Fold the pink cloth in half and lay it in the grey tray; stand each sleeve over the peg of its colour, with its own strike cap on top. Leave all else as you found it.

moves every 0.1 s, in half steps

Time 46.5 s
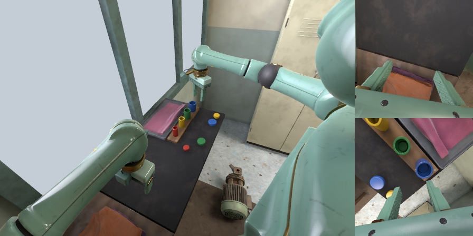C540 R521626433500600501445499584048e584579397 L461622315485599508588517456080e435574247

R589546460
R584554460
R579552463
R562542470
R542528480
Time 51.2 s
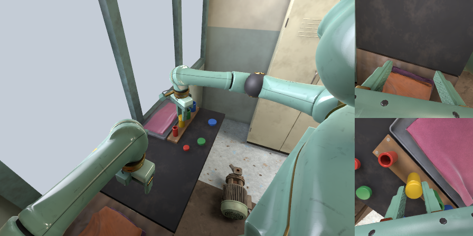C540 R498635405500600500444500583043e569584391 L461622315485599508588517456080e435574248

hold
hold
R501496498
R503480495
R503464489
R505462459
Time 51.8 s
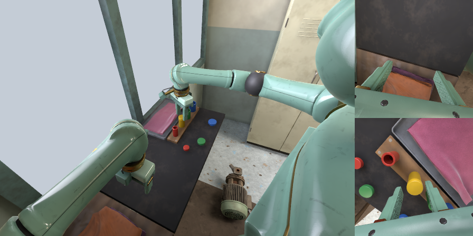C540 R498632404500600500444500583044e570582392 L461622315485599508588517456080e435574248

R508474427
R511502407
R512532401498502499500
R512546401
R511544406
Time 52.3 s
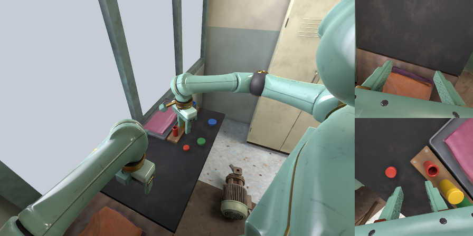C540 R500634381500600500445500584044e572584392 L461622315485599507588517456080e435574248

R510534424
R506524446
R503512472
hold
hold
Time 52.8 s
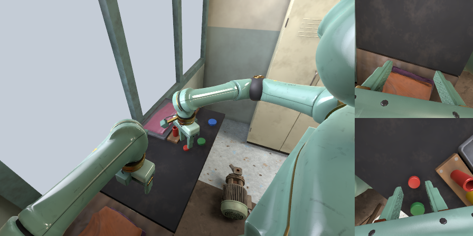C540 R501640369500600500445500584044e571588391 L461622315485599508588517456080e435574248

hold
R502514499
R502528499
R502534499e506530490
R500534500
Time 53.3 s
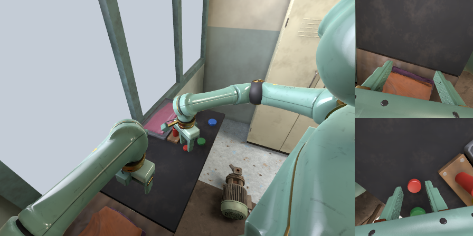C540 R502646369500600500445501584044e571591390 L461622315485599508588517456080e435574247

R500526500
R502514499
R502504499
hold
R500500500
R500500500500500500477
